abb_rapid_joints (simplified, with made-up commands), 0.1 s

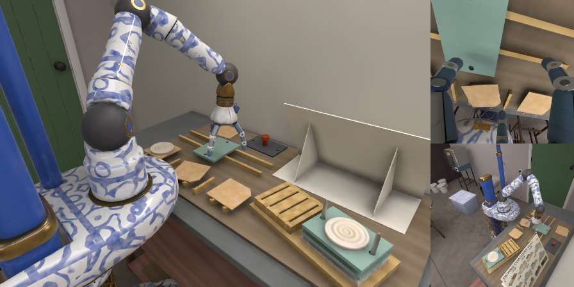R joints -44 45 -54 112 43 56 73, 454 18 881, -14 0 -99, -28 -96 4, 142, tips 0 -79 146, 69 40 147, -69 40 146. Torso joints 538. Base. Camera -169 -596 1360, 61 64 -47, 71 -71 -4
MoveAbsJ [-43.9,44.9,-54.3,112.0,43.0,56.0,72.8], v10, fine, tool0;
g_MoveTo 142.1;
Set_thumb [0.0,-79.5,146.3];
Set_index [69.0,39.7,146.5];
Set_middle [-68.9,39.6,146.4];
Set_torso [537.8];
Set_base [0.0,0.0,0.0];

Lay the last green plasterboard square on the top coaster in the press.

MoveAbsJ [-47.5,48.6,-52.9,109.3,46.1,57.2,83.9], v300, fine, tool0;
Set_thumb [0.0,-79.6,146.3];
Set_index [68.2,39.5,146.6];
Set_middle [-68.3,39.2,146.5];
Set_base [0.1,-0.1,0.0];
